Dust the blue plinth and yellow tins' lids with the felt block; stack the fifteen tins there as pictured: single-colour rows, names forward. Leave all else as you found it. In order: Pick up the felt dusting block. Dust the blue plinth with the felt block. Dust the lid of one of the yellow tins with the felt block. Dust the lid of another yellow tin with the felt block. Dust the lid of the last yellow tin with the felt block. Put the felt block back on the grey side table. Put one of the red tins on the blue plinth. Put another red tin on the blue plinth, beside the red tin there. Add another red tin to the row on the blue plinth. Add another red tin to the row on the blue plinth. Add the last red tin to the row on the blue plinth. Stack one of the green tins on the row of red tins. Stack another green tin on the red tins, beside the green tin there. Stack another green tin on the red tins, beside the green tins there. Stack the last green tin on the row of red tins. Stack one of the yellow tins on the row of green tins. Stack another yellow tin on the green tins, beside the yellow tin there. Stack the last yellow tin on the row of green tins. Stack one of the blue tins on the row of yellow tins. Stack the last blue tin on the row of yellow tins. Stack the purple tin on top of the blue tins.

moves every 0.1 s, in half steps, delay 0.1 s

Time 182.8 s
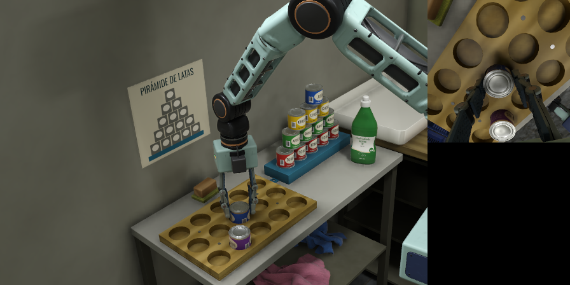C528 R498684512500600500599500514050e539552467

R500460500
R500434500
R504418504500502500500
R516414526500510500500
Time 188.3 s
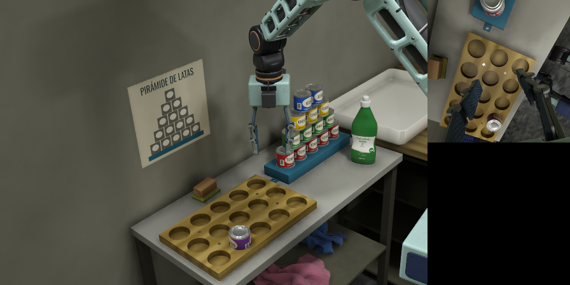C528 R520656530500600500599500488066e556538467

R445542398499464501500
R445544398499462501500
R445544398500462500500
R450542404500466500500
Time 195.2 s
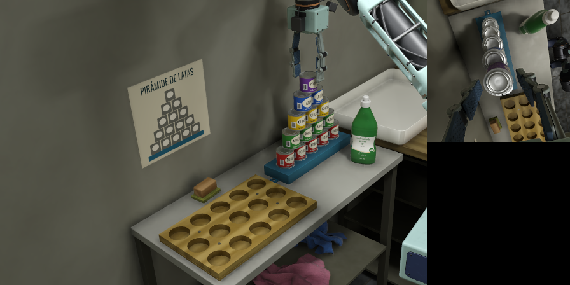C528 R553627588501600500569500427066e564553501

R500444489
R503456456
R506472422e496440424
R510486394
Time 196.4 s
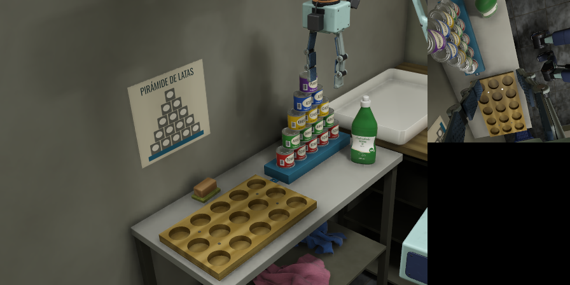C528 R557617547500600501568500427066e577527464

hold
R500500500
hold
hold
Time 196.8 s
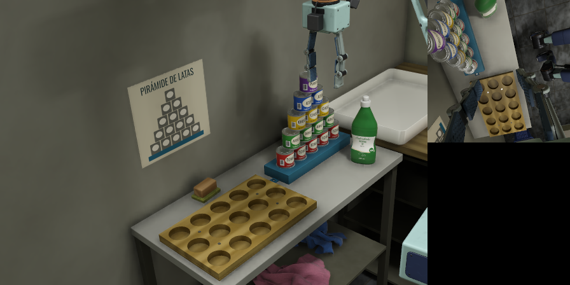C528 R557617547501600500568500427066e576527464

hold
hold
hold
hold
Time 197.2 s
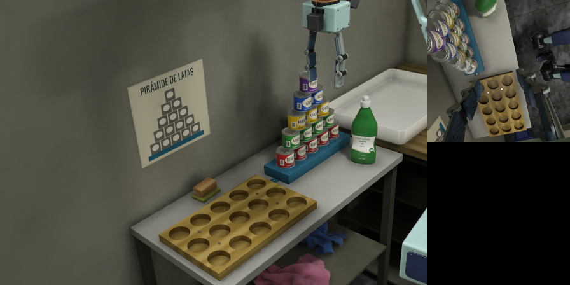C528 R557617547501600500568500427066e576527464

hold
hold
hold
hold
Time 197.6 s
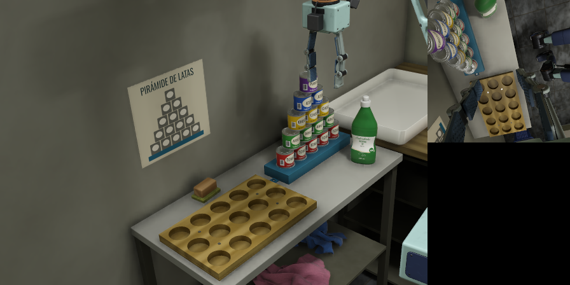C528 R557617547501600500568500427066e576527464

done
